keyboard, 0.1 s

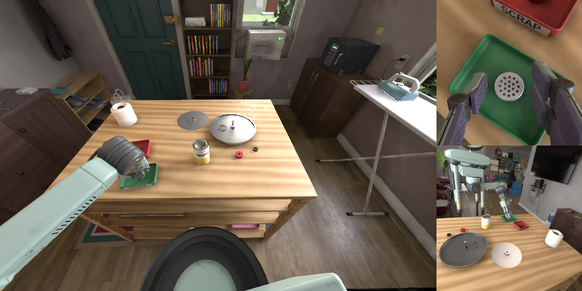R -309 471 316, -36 84 40, 74 0 67, 49. Base. Camera 521, 0 73 69, 100 0 0

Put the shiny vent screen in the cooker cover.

> f3
